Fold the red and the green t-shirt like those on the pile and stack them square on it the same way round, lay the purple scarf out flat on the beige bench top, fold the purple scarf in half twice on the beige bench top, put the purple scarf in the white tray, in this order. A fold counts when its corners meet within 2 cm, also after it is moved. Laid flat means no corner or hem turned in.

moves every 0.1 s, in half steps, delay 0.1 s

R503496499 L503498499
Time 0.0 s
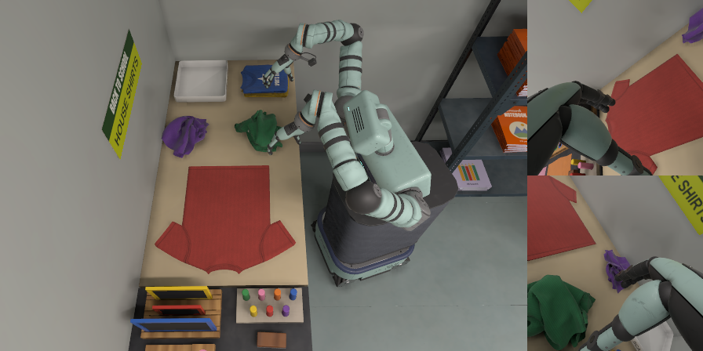C559 R512762511500600500405500469081t513490603i518589604m503590605e584750562 L514750429500600500595500531081t513510603i518411604m503410605e565725369

B499504495
B497513481
B495525464
B494535449
L510494491 B492542440
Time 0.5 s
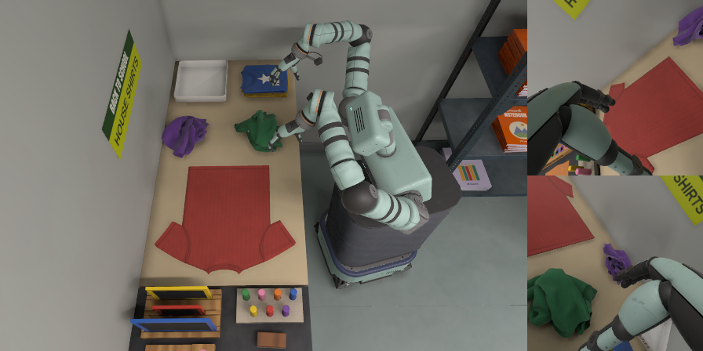C559 R520762514500600500403500477081t513490603i518589604m503590605e594750559 L516751432500600500597500523081t513510603i518411604m503410605e564725367

B492544438
B493541442
B494534450
B495524464
B497512482
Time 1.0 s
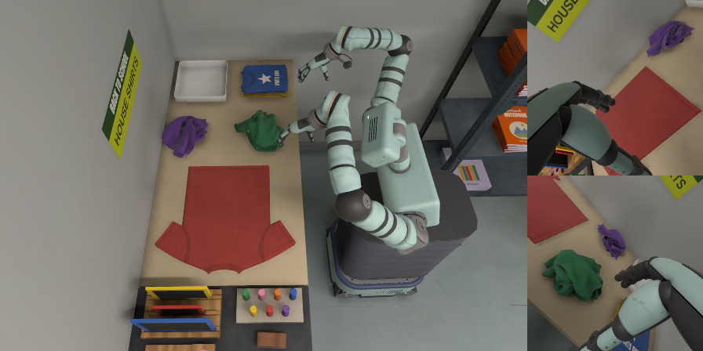C559 R546762514500600500400500498081t513490603i518589604m503590605e628750544 L525750435500600500600500502081t513510603i518411604m503410605e557725364

hold
hold
hold
hold
hold
